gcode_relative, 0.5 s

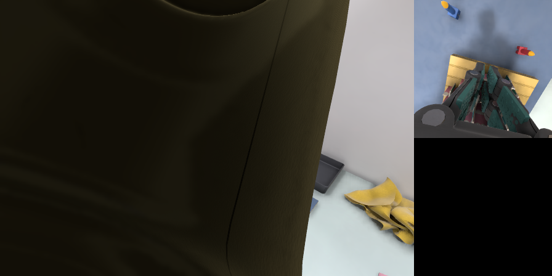R 788 -35 879, -1 0 -100, 84 -54 -1, 8. Camera 232 -288 1229, 83 18 -53, 25 -97 6

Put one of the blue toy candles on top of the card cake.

G91 G1 X-0.8 Y15.5 Z44.1 A0.0 B-0.1 C-1.0 S22.0
